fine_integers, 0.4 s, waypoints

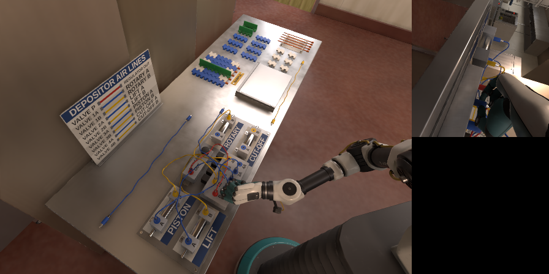R 336 -400 904, 45 -80 -39, 89 46 9, 0, tips 14 37 105, 18 58 108, 7 45 63, -10 43 56, -22 42 51. Base. Camera 546 -93 1688, -20 -55 -81, -96 25 7
33552,-40029,90351,11069,17007,-6176,0,1423,3677,10487,1828,5826,10789,663,4484,6305,-1024,4299,5597,-2187,4155,5092,0,0,0

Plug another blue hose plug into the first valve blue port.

33579,-40128,90151,10868,17385,-6717,0,2138,5743,9062,2354,3531,9228,661,4486,6296,-1042,4343,5634,-2146,4158,5096,-8,-7,-1
